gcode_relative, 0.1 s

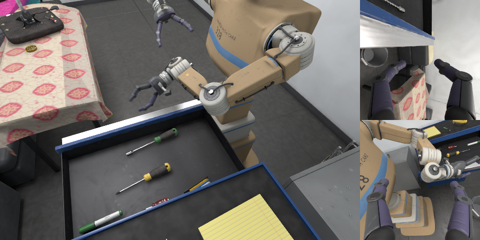R 295 -103 281, -8 89 -44, 96 -6 -29, 126, tips 0 -74 146, 0 74 147. L 531 52 109, 90 23 -38, 39 1 92, 59, tips 0 38 146, 0 -37 147. Camera 589 681 727, -24 -59 -77, -93 38 0

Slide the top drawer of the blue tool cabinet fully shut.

T2 G91 G1 X-1.8 Y4.1 Z-10.6 A0.0 B-0.3 C3.2 S59.2
